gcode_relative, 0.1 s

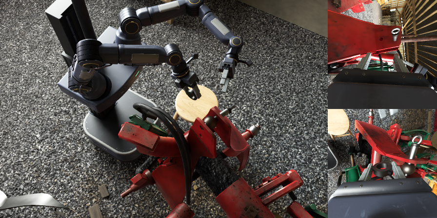R 554 -17 1152, 49 -3 -87, 86 -12 49, 55. L 641 122 1090, 23 -96 -13, -16 -17 97, 66. Camera 830 -646 2349, -26 37 -89, 85 53 -2

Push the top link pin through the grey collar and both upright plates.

T1 G91 G1 X11.2 Y-12.4 Z17.2 A-0.4 B-0.1 C-2.8 S45.6
T2 G91 G1 X9.7 Y-7.2 Z9.9 A-2.5 B1.9 C2.7 S66.2
